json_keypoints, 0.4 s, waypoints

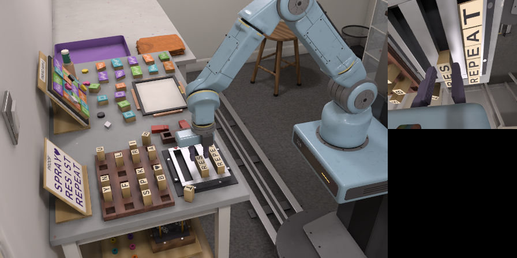R 545 46 44, 0 1 -100, -100 -4 0, 28. Base. Camera 779 939 794, -18 -79 -58, -97 25 -3
{"arm": {"points": [545.6, 45.1, 164.3, 569.5, 46.9, 44.2, 521.1, 45.2, 44.4]}, "base": [0.0, 0.0, 0.000]}

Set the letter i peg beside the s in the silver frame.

{"arm": {"points": [583.9, 17.4, 192.2, 607.9, 19.3, 72.1, 559.4, 17.5, 72.2]}, "base": [0.0, -0.1, 0.000]}
